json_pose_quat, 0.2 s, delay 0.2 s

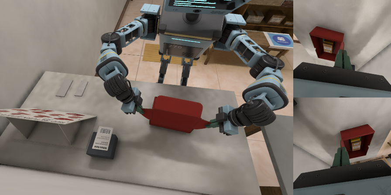R 658 -167 168, -2 45 -89, -100 2 3, 2. L 663 152 168, -4 -44 -90, 100 -1 -3, 2. Base. Camera 945 -92 770, -52 -9 -85, -20 98 1
{"right": {"position": [0.658, -0.167, 0.168], "rotation": [0.154, -0.679, 0.697, 0.172], "gripper": 0.002}, "left": {"position": [0.663, 0.152, 0.168], "rotation": [0.147, 0.690, 0.687, -0.173], "gripper": 0.002}, "base": [0.000, 0.000, 0.000]}

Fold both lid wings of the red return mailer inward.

{"right": {"position": [0.642, -0.164, 0.168], "rotation": [0.186, -0.588, 0.775, 0.136], "gripper": 0.003}, "left": {"position": [0.648, 0.152, 0.168], "rotation": [0.178, 0.601, 0.767, -0.138], "gripper": 0.003}}
